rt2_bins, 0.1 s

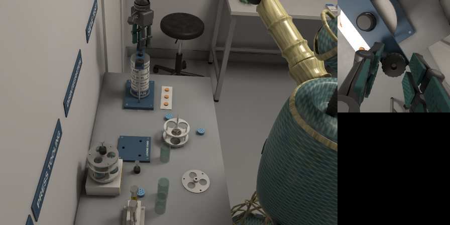R 821 -209 1049, 0 0 -100, 92 -39 0, 39. Camera 187 951 1868, 28 -68 -68, -90 -44 7

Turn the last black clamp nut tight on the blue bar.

0 128 128 128 128 128 169 167
